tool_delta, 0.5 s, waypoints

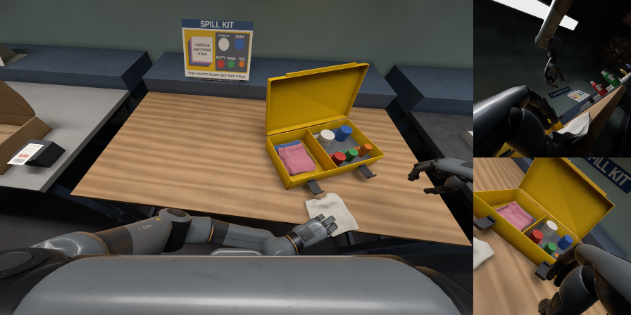R 600 466 224, 0 100 -1, -31 1 95, 31, tips 17 23 124, 26 71 125, 6 71 125, -13 40 67. L 330 623 126, 73 56 39, -49 83 -26, 31, tips 17 -21 124, 25 -68 125, 6 -69 125, -13 -40 66. Base. Head 0 55. Camera 655, 0 82 57, 100 0 0

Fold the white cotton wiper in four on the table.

R500500500500500500499t500500499i500500500m500499499r500500500 L499508498500500500492t500494499i499503500m500502500r500500501 B500500500
